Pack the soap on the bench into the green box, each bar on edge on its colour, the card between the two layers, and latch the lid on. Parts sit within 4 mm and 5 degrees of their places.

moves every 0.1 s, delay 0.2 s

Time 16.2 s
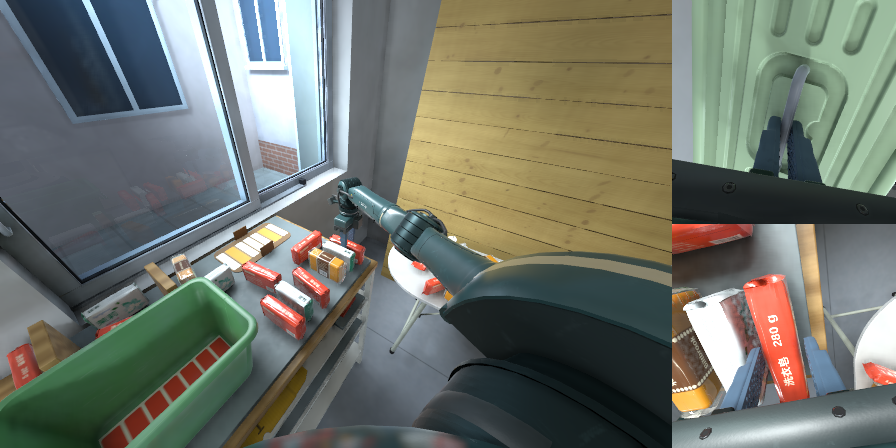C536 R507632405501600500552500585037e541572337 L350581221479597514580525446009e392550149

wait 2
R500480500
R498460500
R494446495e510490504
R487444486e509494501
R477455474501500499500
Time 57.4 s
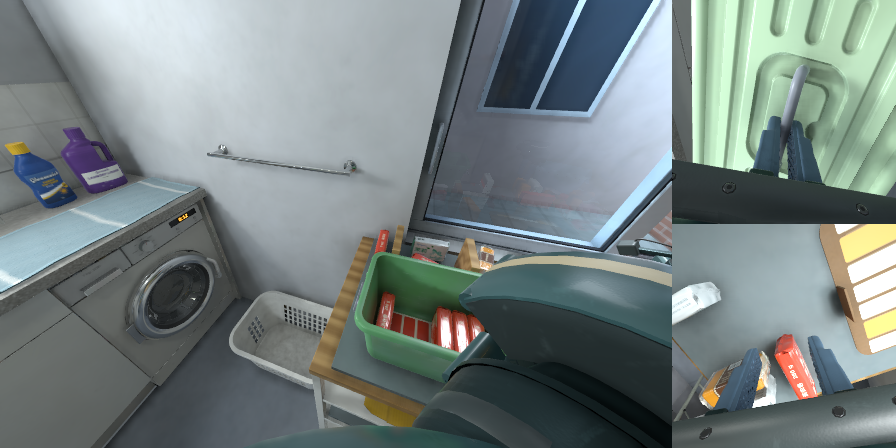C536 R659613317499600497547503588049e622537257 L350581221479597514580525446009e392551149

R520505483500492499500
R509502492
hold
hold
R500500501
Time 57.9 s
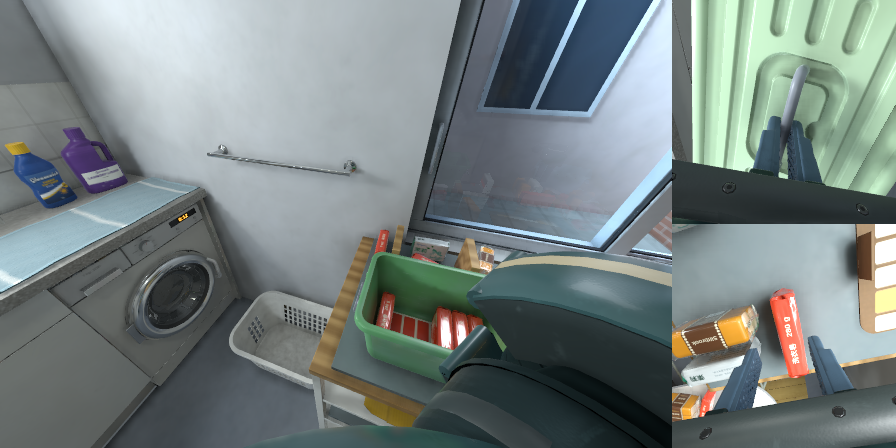C536 R674617305500600497530503595049e622541256 L350581221479597514580525446009e392551149

hold
R503504500
R509514499
R513522499500501500500
R513524499
R510522499
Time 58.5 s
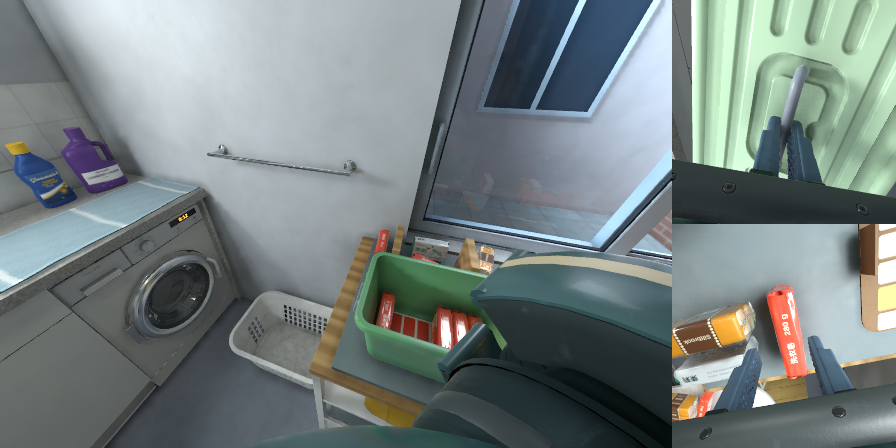C536 R677621305500600497531503595049e622543258 L350581221479597514580525446009e392551149

R506520500
R503518500501500500500
R502517500
R501514499
R500508500
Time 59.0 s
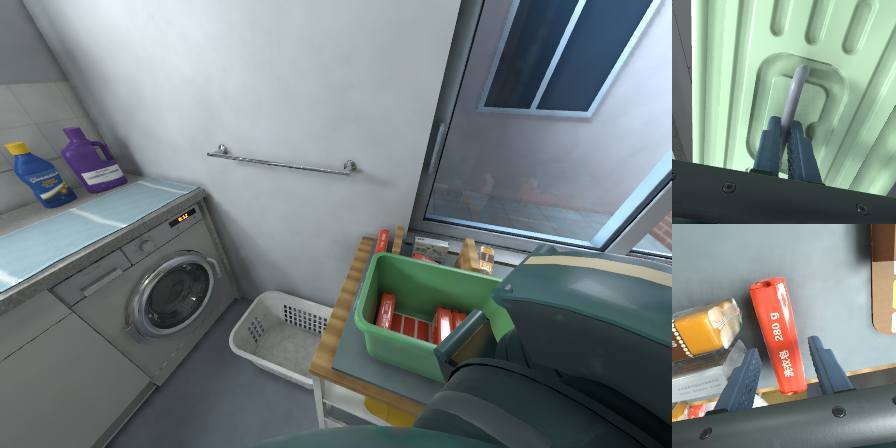C536 R681632305500600498531502595049e622552265 L350581221479597514580525446009e392551149

hold
hold
R500499500499500500460
R500500500500500500460
R500500500500500500460
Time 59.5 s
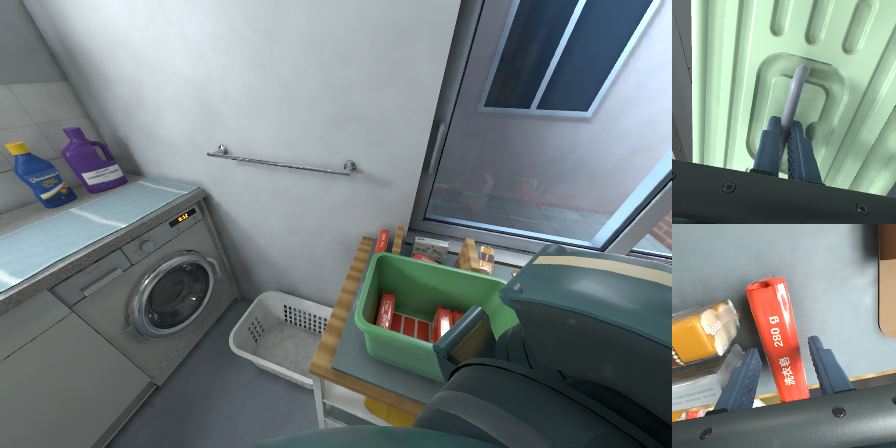C536 R681635305500600498531502595047e622555266 L350581221479597514580525446009e392551149

R500500500500500500490
R500500500500500500490
R500500500500500500490
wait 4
R500482501
R500463501e502479489
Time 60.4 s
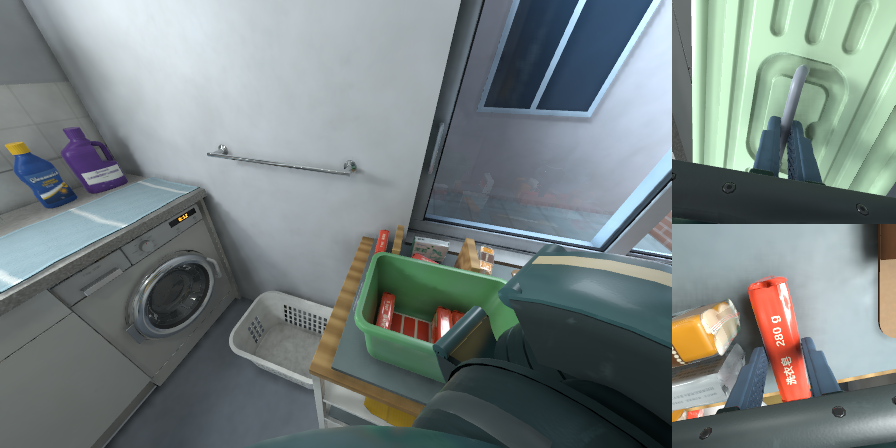C536 R681635305500600498531502595036e622555266 L350581221479597514580525446009e392551149

R497448502500501500500e501472485
R491444507500503500500
R478455519500507500500
R466469529500511500500
R458478533500514500500
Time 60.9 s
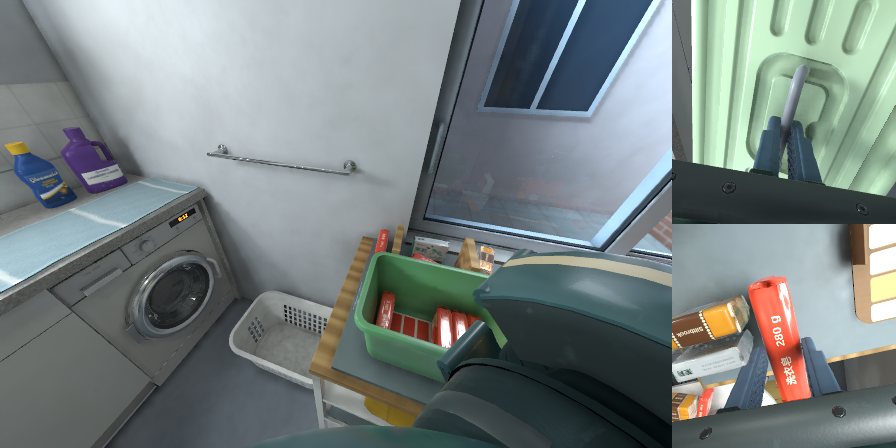C536 R679615306500600497533502594036e622543261 L350581221479597514580525446009e392551149

R454482533500515501500
R451483532500515501500e498486501
R450482530500515501500
R450482527500516501500
R448482525500516501500
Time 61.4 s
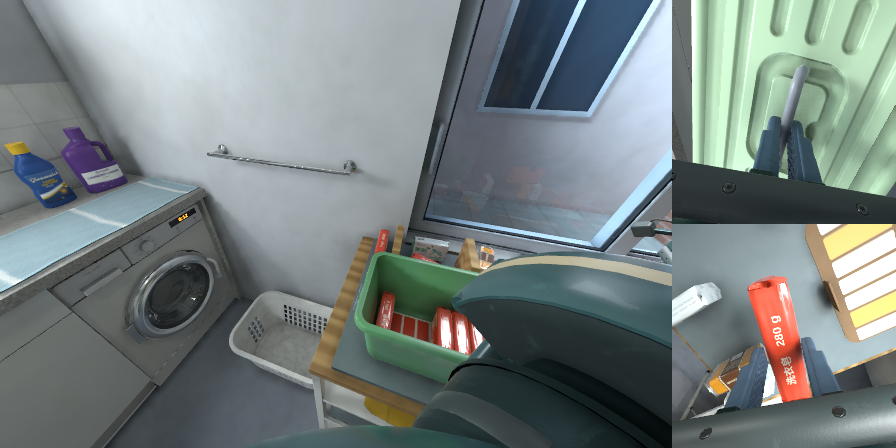C536 R656602322500600497556503583036e621530259 L350581221479597514580525446009e392551149

R446482523500516501500e498490508
R445482521500516501500e498491509
R445482518500516501500e498491511
R443484515500517501500e498492512
R442489512500517501500e499496513
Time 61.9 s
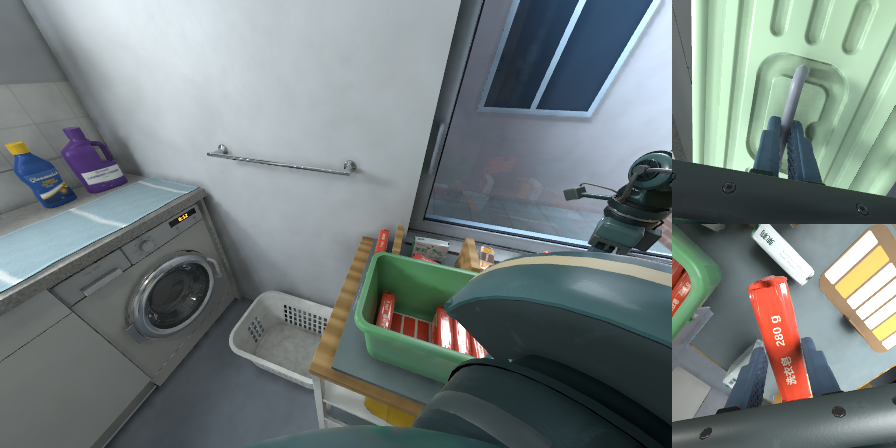C536 R627592335499600497578503562036e619523263 L350581221479597514580525446009e392551149

R441493509500517501500
R441496506500518501500
R440498503500519501500
R439499500500520501500e499502521
R438500496500520501500
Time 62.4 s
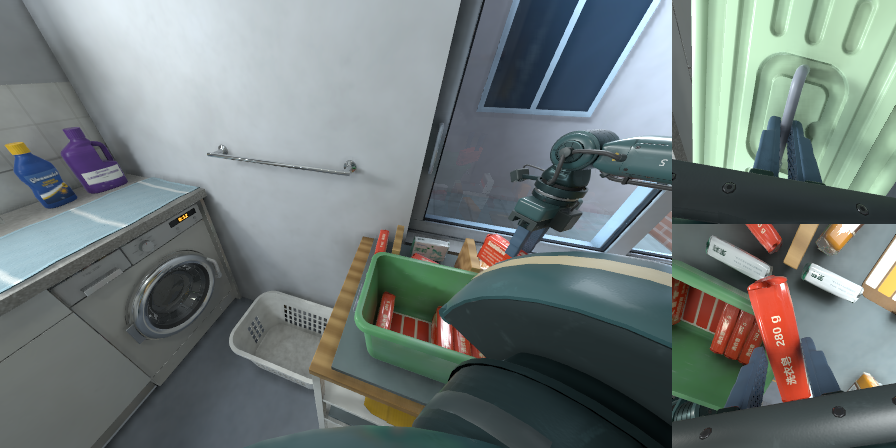C536 R594586340497600498594503534036e618520271 L350581221479597514580525446009e392551149

R440499492500520501500
R441499489500521502500
R442499485501522502500e494510531
R445499483501521501500e494517535
R457499486500517501500
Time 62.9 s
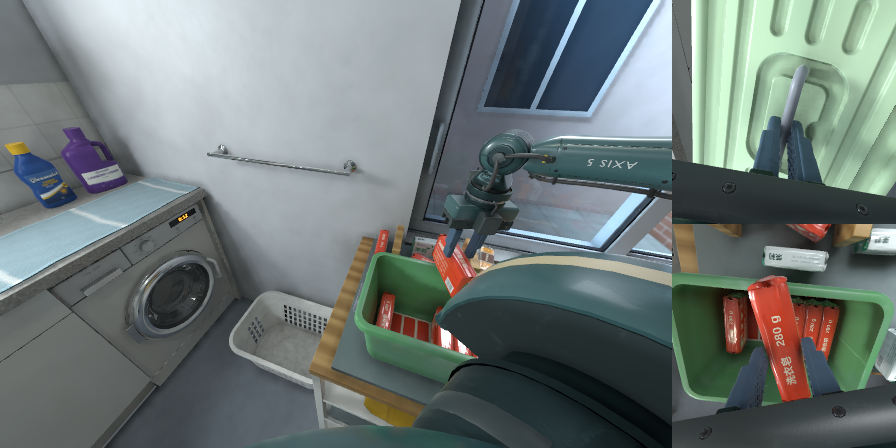C536 R561586337496600500600504497036e616521284 L350581221479597514580525446009e392551149

R471500490500513502500
R485499495
hold
hold
hold
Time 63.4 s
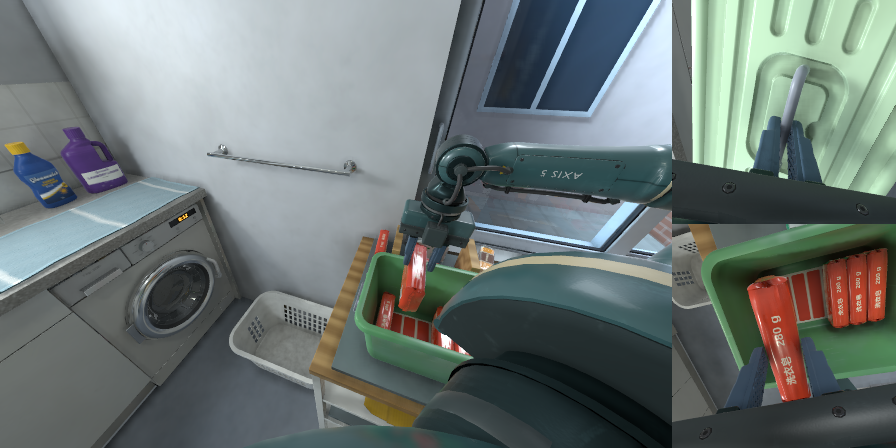C536 R541585330494600502595506470036e613528299 L350581221479597514580525446009e392551149

R501516500
R501534499
R502544499
R502547499
R502548498
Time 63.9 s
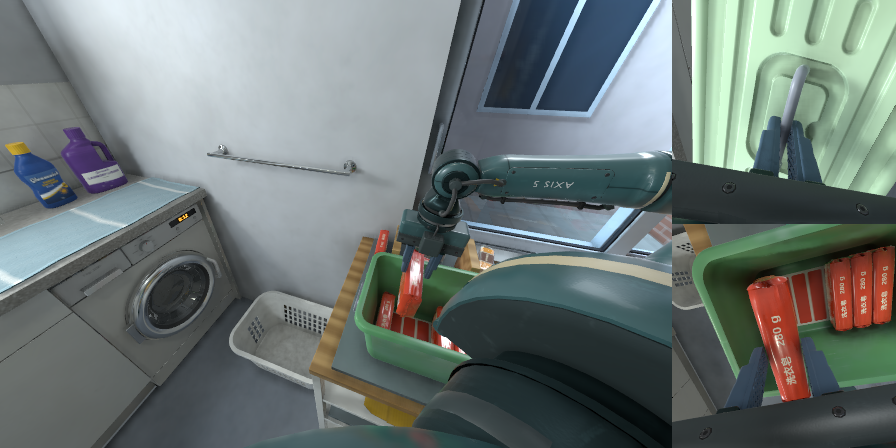C536 R541593330494600502595506470036e613528299 L350581221479597514580525446009e392551149

R502546499
R502542499
R501538499
R499530500
R497522500
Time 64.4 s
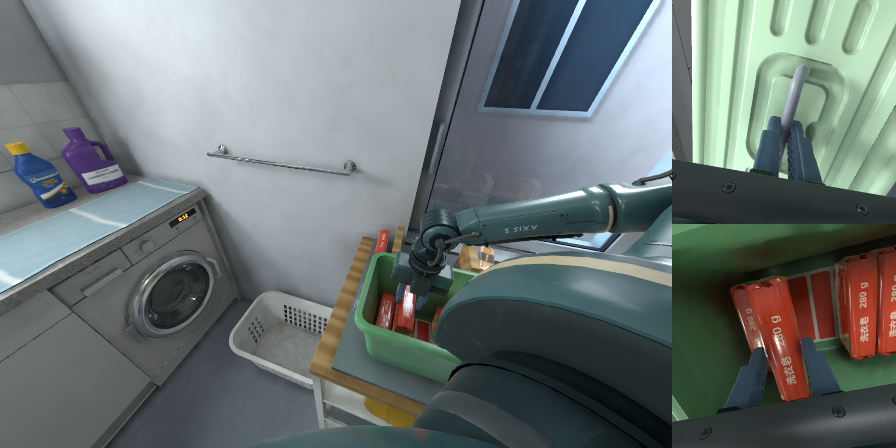C536 R541619329494600502595507470036e610532306 L350581221479597514580525446009e392551149

R496515501
R496511501
R497505501
R499501500
hold
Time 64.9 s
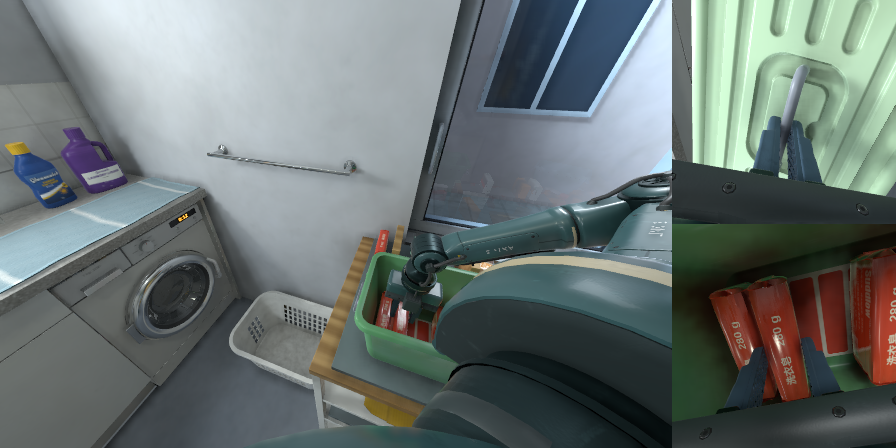C536 R540631330494600502595507470036e607540311 L350581221479597514580525446009e392551149

hold
R499500500500500500510
R499500500500500500506
hold
hold
R501491504
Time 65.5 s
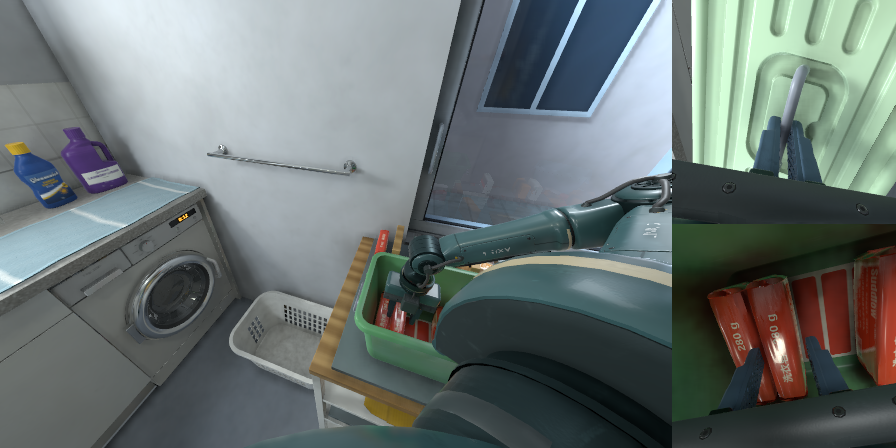C536 R539632330494600502595506470042e607541311 L350581221479597514580525446009e392551149

R502474510
R501460519501500499500
R500453528502500498500
R500453537502500498504
R501457544502499498500
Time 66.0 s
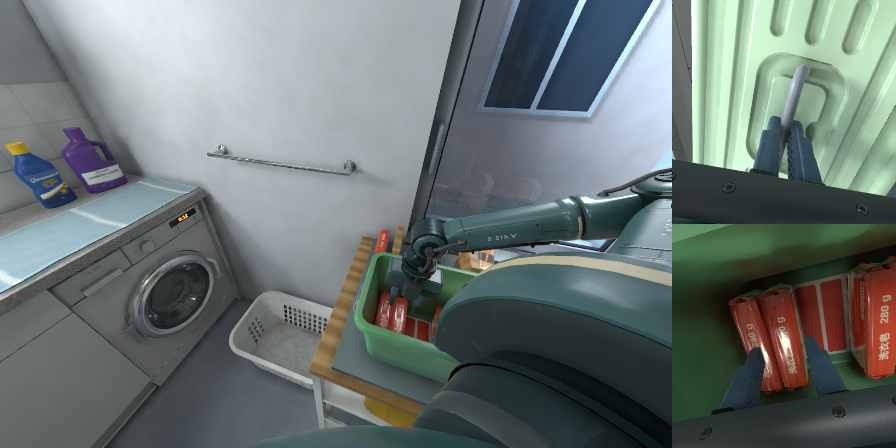C536 R540622335495600503595506470042e608537309 L350581221479597514580525446009e392551149

R501470550502499498500
R500487557502499498500
R500502561503499497500
R501511562504500497500
R501517561504500497500e470527525
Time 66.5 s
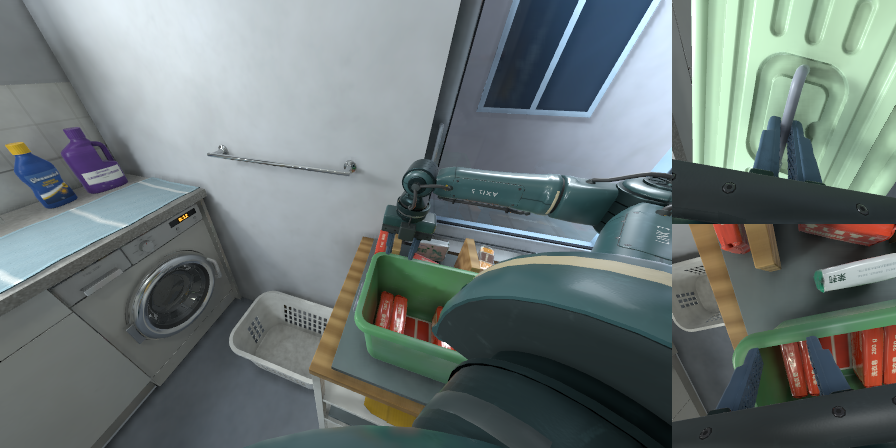C536 R540603360499600507596503472046e604544315 L350581221479597514580525446009e392551149

R501520560504499497500e467523524
R501520560504499497500e464520523
R501521559504499497500
R501518552504499497500
R501514539
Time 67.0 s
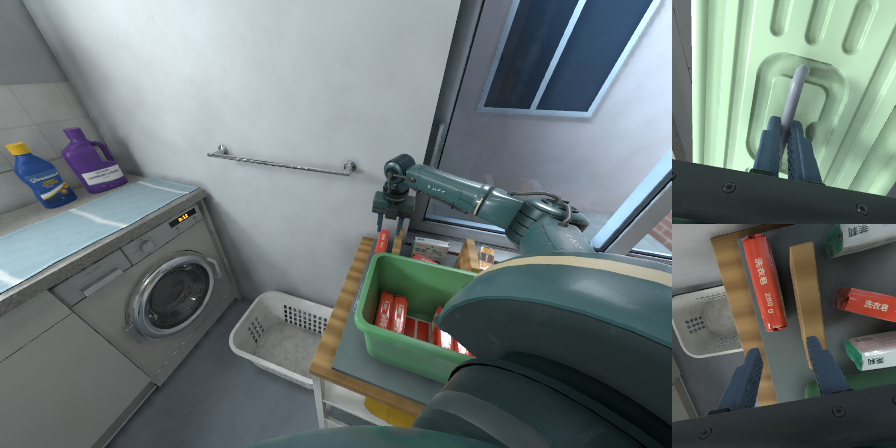C536 R539610394504599512596500473046e586559329 L350581221479597514580525446009e392551149

R501509525503500498500
R501505511
hold
hold
hold
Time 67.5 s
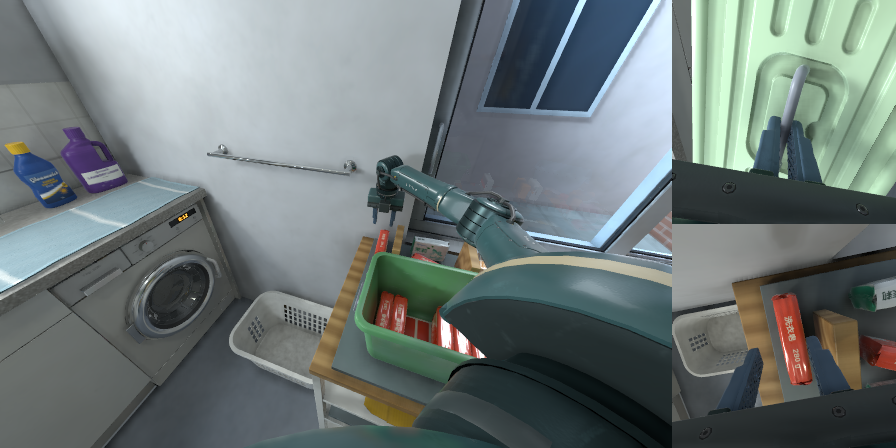C536 R538616412507598516597498474046e571563336 L350581221479597514580525446009e392551149

R501511496495501502497
R502521491490502504500
R503524491490502503500
R502522493492501502500
R501519495495501502500
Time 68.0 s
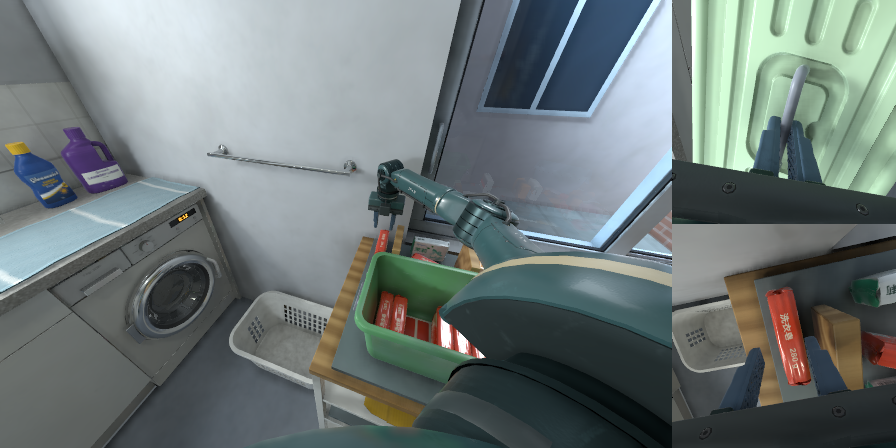C536 R539620410504599509596498473043e569564336 L350581221479597514580525446009e392551149

R500517497497500501500
R501517499
R500515500500500500500
R500508500
R500502500
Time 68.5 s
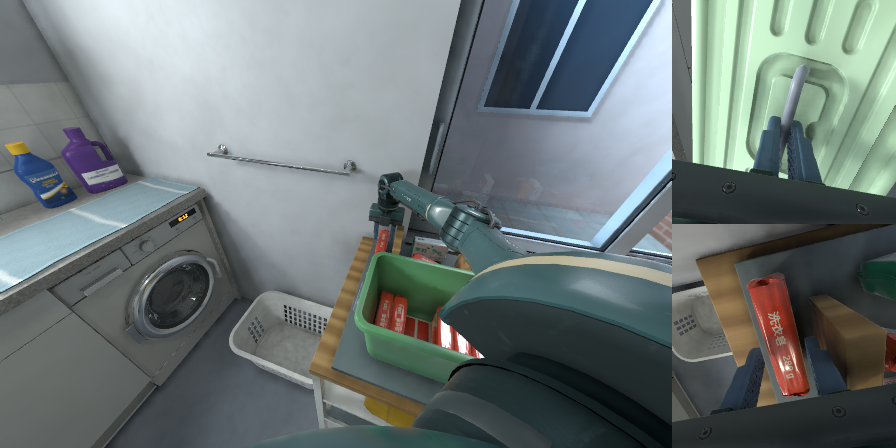C536 R540631408502600500596498472043e564567337 L350581221479597514580525446009e392551149

hold
R500500500500500500460
R500500500500500500460
R500500500500500500460
hold
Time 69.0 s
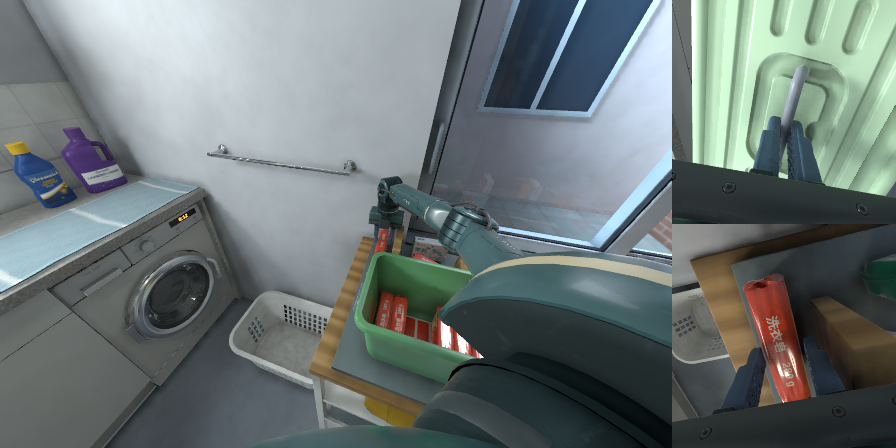C536 R540633408502600500596498472036e563568337 L350581221479597514580525446009e392551149

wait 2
R500481501
R501461501
R501446498
R500439494
R501439485
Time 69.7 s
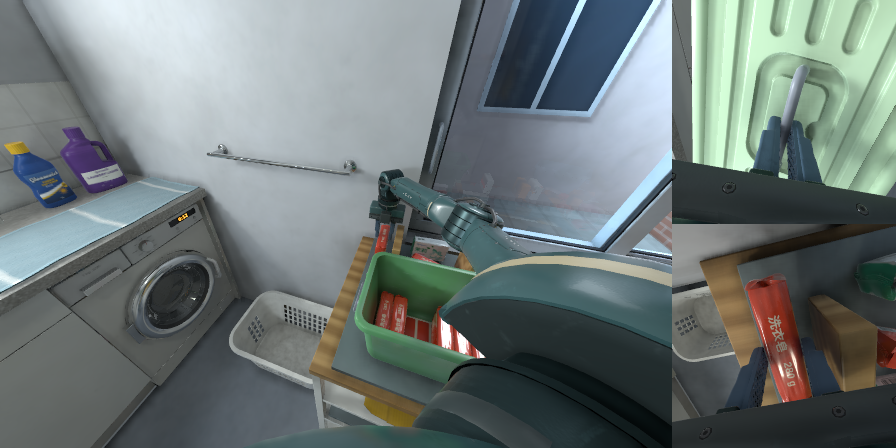C536 R540625408502600500596498472036e566565337 L350581221479597514580525446009e392551149

R502445473
R504454461
R504461452500501501500
R504470445
R505478440500500501500
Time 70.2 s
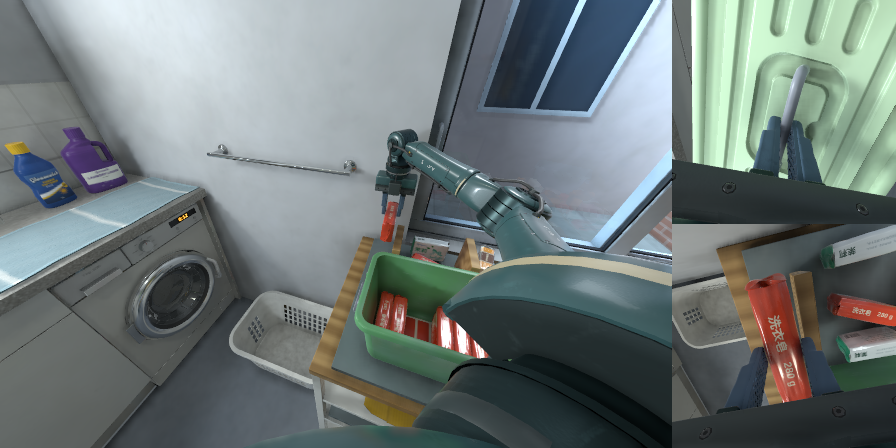C536 R541595396502600501596498472036e580556333 L350581221479597514580525446009e392551149

R505486438
R505492437
R504496436499501501500
R504498436
R505499438500500501500
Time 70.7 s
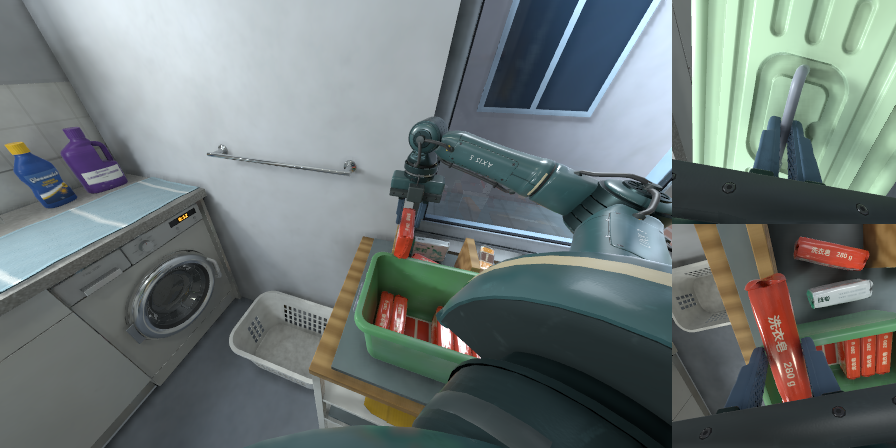C536 R545586364501600502596500471036e603544317 L350581221479597514580525446009e392551149

R505499441500500502500
R503499451
R502499466
R501500483
R500500495
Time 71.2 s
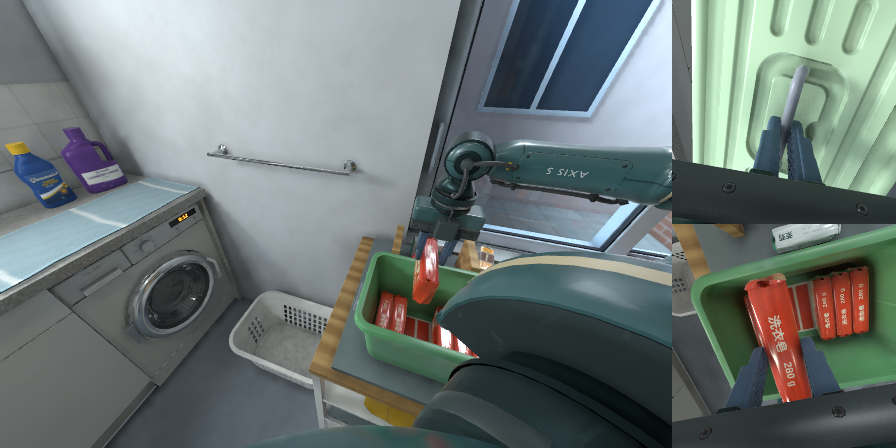C536 R548585332498600502595503470036e615527294 L350581221479597514580525446009e392551149

hold
R500499500
R500501500
R501515500
R501532500
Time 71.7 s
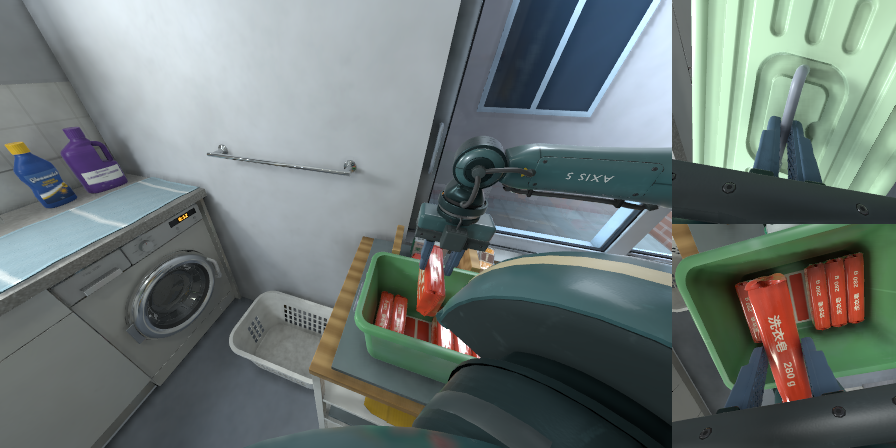C536 R548585327498600501595503470036e616526291 L350581221479597514580525446009e392551149

R501543500
R501547500
R502547499
R502544499
R501541499
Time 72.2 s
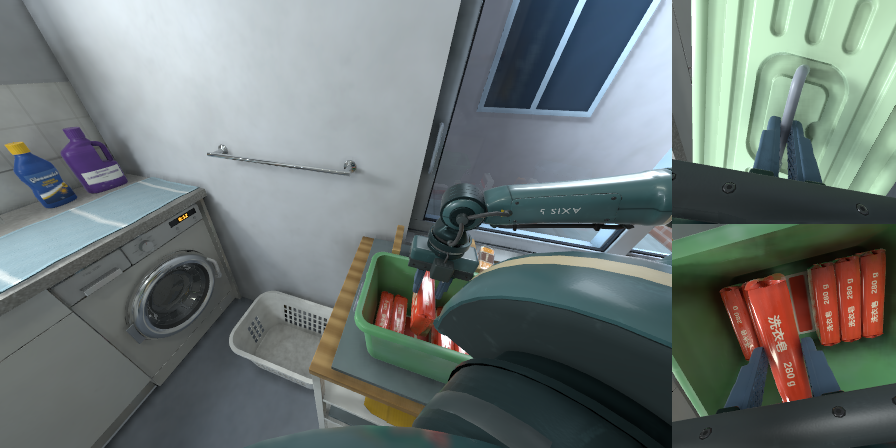C536 R549606327497600501595503470036e614526294 L350581221479597514580525446009e392551149

R500538499
R499530500
R498522501
R497515501
R496511501
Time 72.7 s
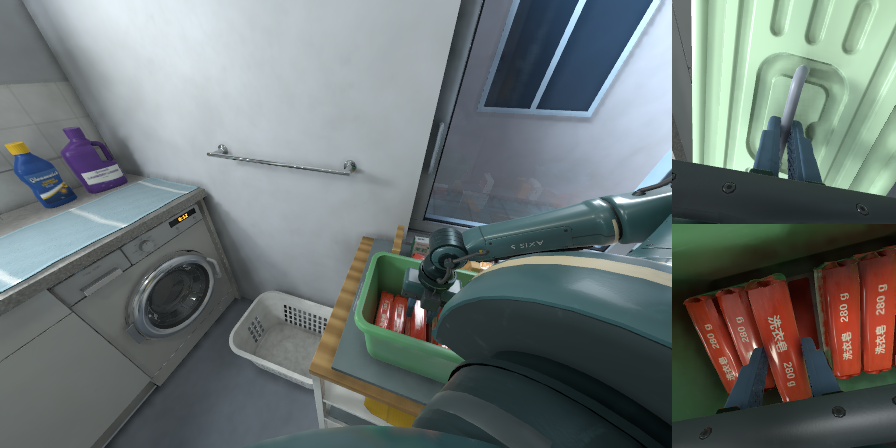C536 R549627327497600501595503470036e611532303 L350581221479597514580525446009e392551149

R498505500
R499501500
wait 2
R500499500500500501500
R500500500500500501510
R500500500500500500506
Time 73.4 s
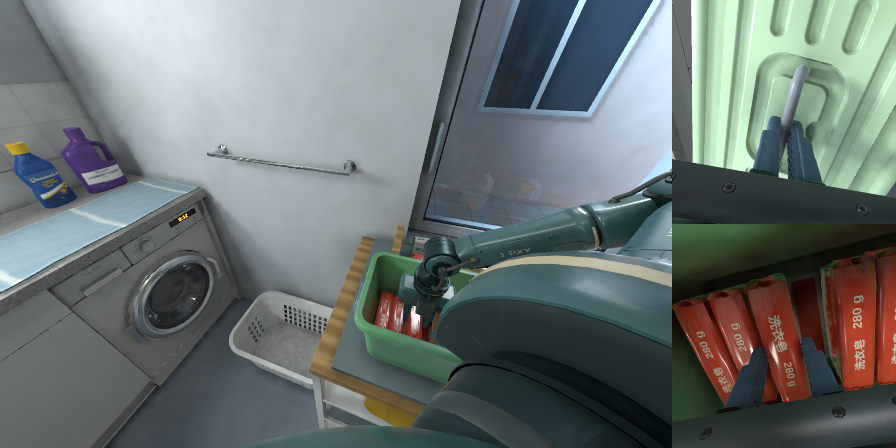C536 R547631327497600501595503470036e610536307 L350581221479597514580525446009e392551149

hold
hold
R500497500
R500481500
R501462500e508487482
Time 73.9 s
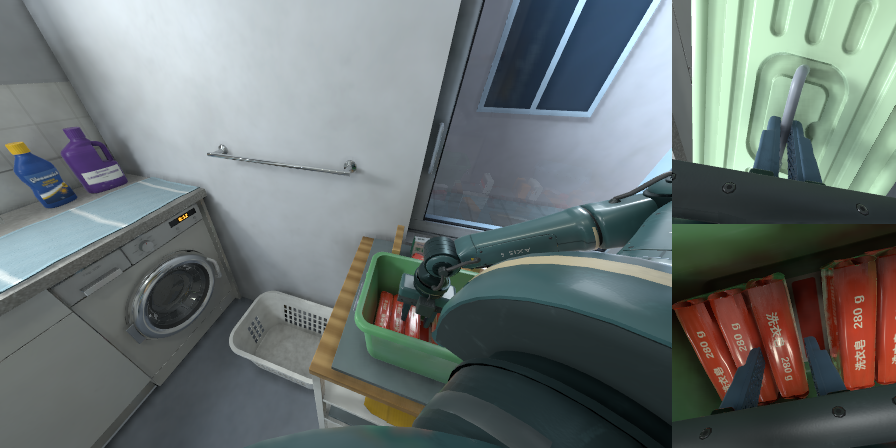C536 R547631327497600501595503470042e610536307 L350581221479597514580525446009e392551149

R501448500500500499500
R500443500
R500452500
R500466500
R500483500
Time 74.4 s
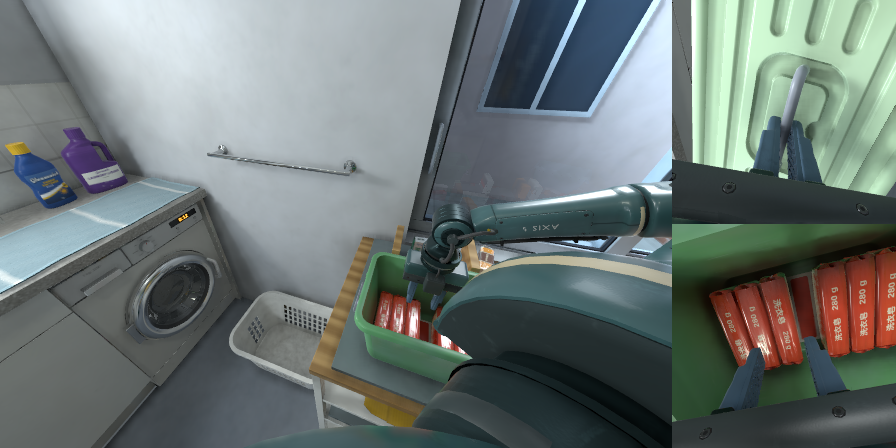C536 R548610328498600502595502470042e614529298 L350581221479597514580525446009e392551149

R500495501
hold
hold
B499500500
B493496503
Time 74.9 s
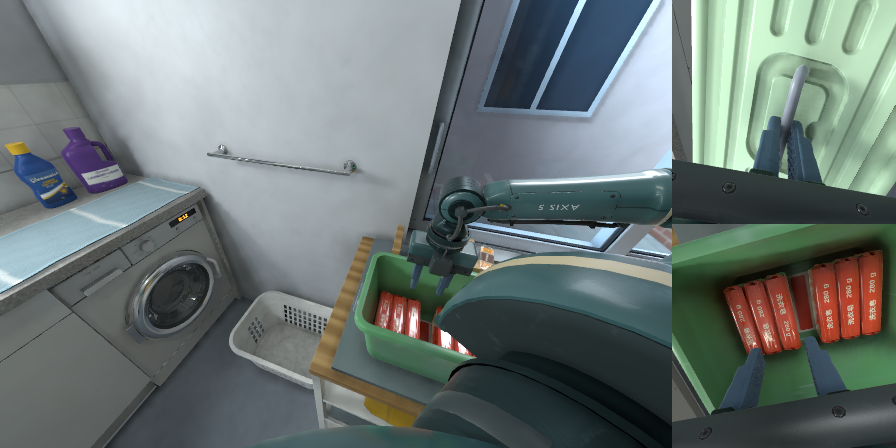C536 R548601328498600501595502470042e615528295 L350581221479597514580525446009e392551149

B483490507
R502500499 B471482512
B461476517
B454472520
B450470522
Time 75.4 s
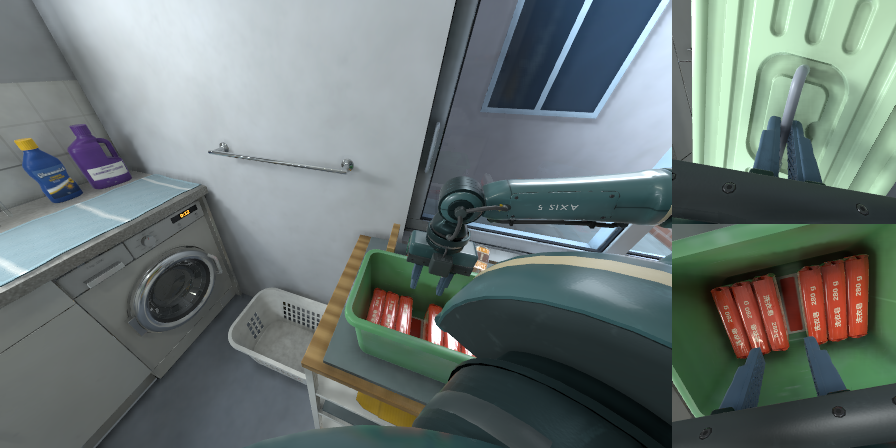C536 R548601328498600501595502470042e613528295 L350581221479597514580525446009e390551151

B450469521
B452471520
B458474518
B467480515
B477486510
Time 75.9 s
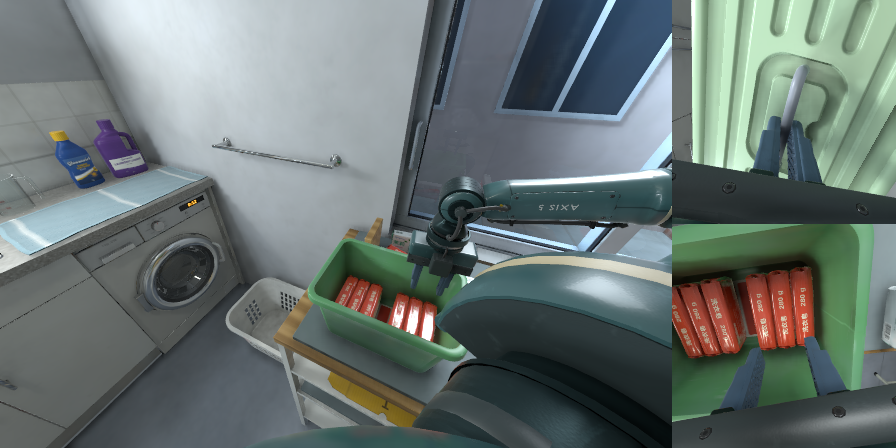C536 R548601328498600501595502470042e612528295 L350581221479597514580525446009e389551151

B489494505
hold
hold
hold
hold
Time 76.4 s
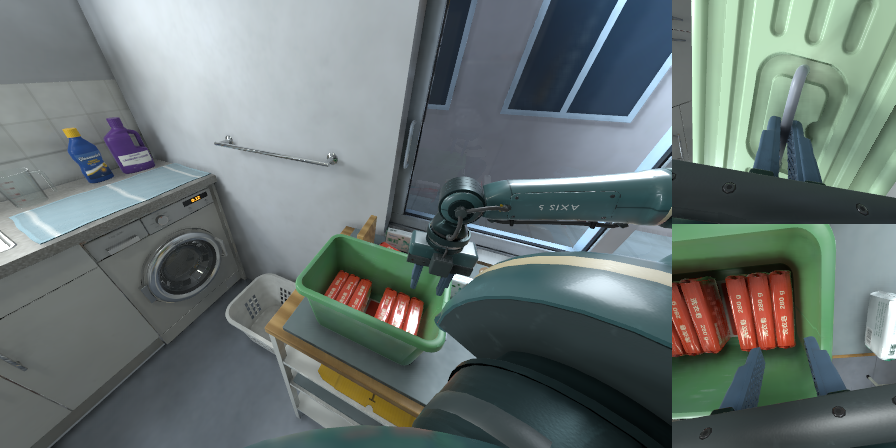C536 R548601328498600501595502470042e615528295 L350581221479597514580525446009e392551149

hold
hold
hold
hold
R500501519500492500507
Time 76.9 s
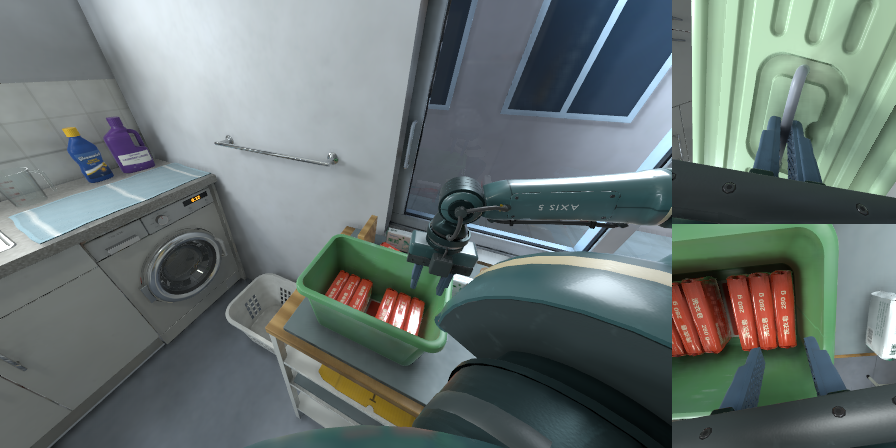C536 R548601328498600501595502470042e615528295 L350581221479597514580525446009e392551149

R499501539500483500500
R498502553499477499500
R498502560500474499500
R498503562500473500500
R499505563500472500500
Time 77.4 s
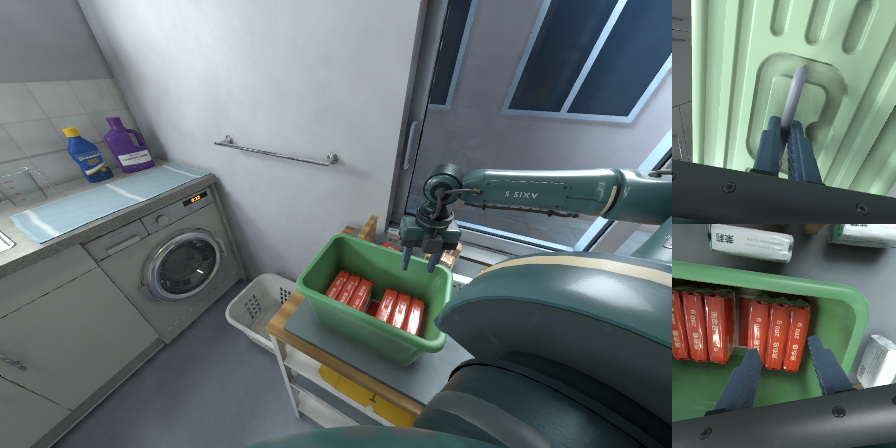C536 R547602346499600500600501497049e611534304 L350581221479597514580525446009e392551149

R498511562500473499500
R498517561501474499500
R498523558501474499500
R499527554501476499500e464522525
R499524542501482500500
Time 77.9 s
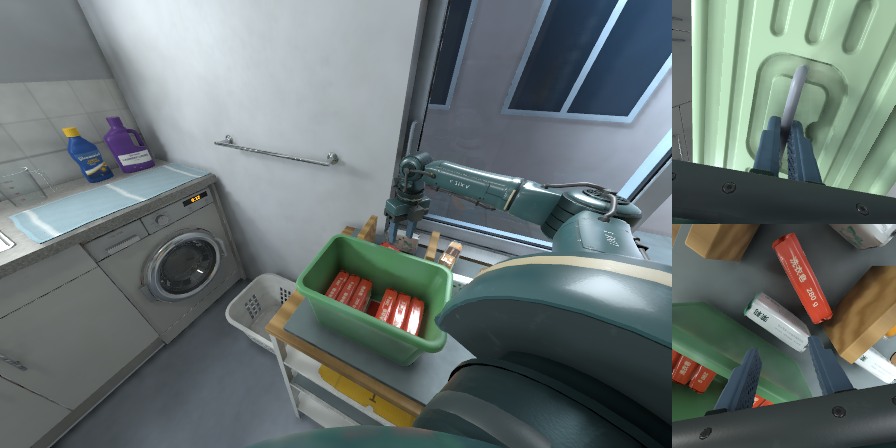C536 R545607380501600499589500546049e597551322 L350581221479597514580525446009e392551149

R499518529502487500500
R500510514
R501502505
hold
hold
